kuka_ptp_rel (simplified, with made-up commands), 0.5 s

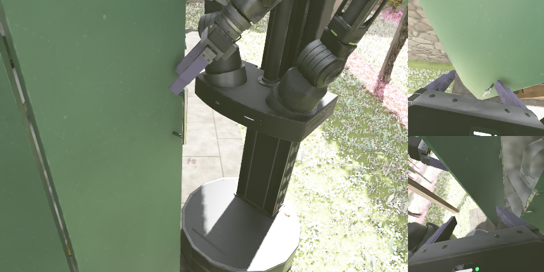R joints -20 -38 -26 139 8 55 127, 342 -168 1147, 37 63 -68, 72 -66 -22, 110. L joints -16 -5 4 118 -1 37 143, 496 49 1181, 47 -44 -76, -76 -64 -11, 110. Torso joints 595. Camera 974 520 1502, -63 -51 -58, -66 75 6

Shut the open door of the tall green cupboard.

L: PTP_REL {A1 -5.12, A2 13.29, A3 4.96, A4 -10.05, A5 -7.78, A6 -1.71, A7 11.14}
